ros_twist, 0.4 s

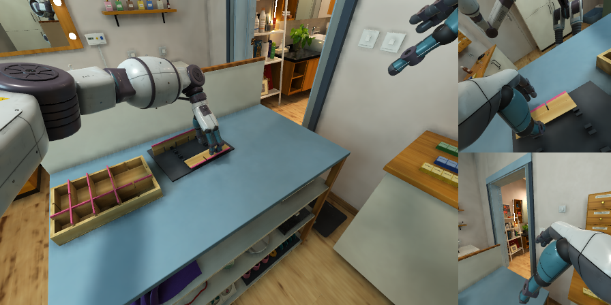R 680 -279 1328, 62 38 -69, 77 -48 42, 119, tips 21 -14 152, 30 130 154, 6 130 155. L 830 177 928, 3 3 -100, 68 73 4, 66, tips 21 -14 153, 30 -101 155, 6 -101 155. Base. Camera 223 11 1397, 77 10 -63, 13 -99 0

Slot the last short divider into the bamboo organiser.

right_twist: {linear: {x: 0.000, y: 0.000, z: 0.000}, angular: {x: 0.00, y: 0.00, z: 0.00}}
right_gripper: {position: 0.119}
right_thumb: {thumb_x: 0.000, thumb_y: 0.000, thumb_z: 0.000}
right_index: {index_x: 0.000, index_y: 0.000, index_z: 0.000}
right_middle: {middle_x: 0.000, middle_y: 0.000, middle_z: 0.000}
left_twist: {linear: {x: 0.002, y: 0.000, z: -0.065}, angular: {x: 0.07, y: -0.08, z: 0.01}}
left_gripper: {position: 0.066}
left_thumb: {thumb_x: 0.000, thumb_y: 0.000, thumb_z: 0.000}
left_index: {index_x: 0.000, index_y: 0.000, index_z: 0.000}
left_middle: {middle_x: 0.000, middle_y: 0.000, middle_z: 0.000}
cmd_vel: {linear: {x: 0.000, y: 0.000}, angular: {z: 0.000}}
